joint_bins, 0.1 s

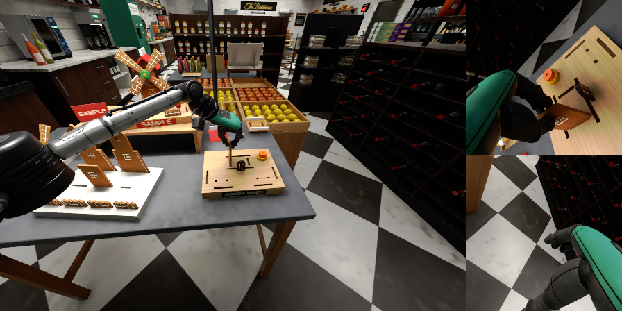R joints 85 135 -44 132 97 -80 43, 278 -487 293, 1 0 -100, 78 -62 1, 96, tips 15 -12 123, 21 106 124, 4 106 125, -13 107 122, -28 104 102. L joints 95 19 -79 66 101 -60 -48, 622 -36 129, 20 -3 -98, -7 100 -4, 2, tips 15 -37 124, 25 -53 125, 7 -54 125, -10 -43 56, -22 -41 51. Torso joints 209. Base. Head -4 30. Camera 164 -7 448, 77 -7 -63, -8 -100 1

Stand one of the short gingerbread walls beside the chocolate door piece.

128 128 128 128 128 128 128 255 128 128 128 128 128 128 128 128 128 128 128 128 128 128 128 128 128 128 128 128 128 128 0 128 128 128 128 128 128 128 128 128 128 128 128 128 128 128 128 128 128 128 128 128
